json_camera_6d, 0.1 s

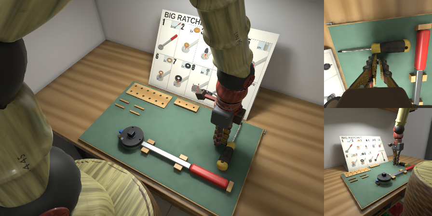R 184 103 720, 6 66 75, -56 64 -52, 7. Camera 654, -6 -66 -75
{"arm": {"position": [0.184, 0.103, 0.720], "rotation": [0.824, 0.392, -0.409, -0.563, 0.642, -0.520], "gripper": 0.007}}

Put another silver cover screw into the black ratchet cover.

{"arm": {"position": [0.173, 0.097, 0.725], "rotation": [0.824, 0.392, -0.409, -0.563, 0.640, -0.522], "gripper": 0.005}}
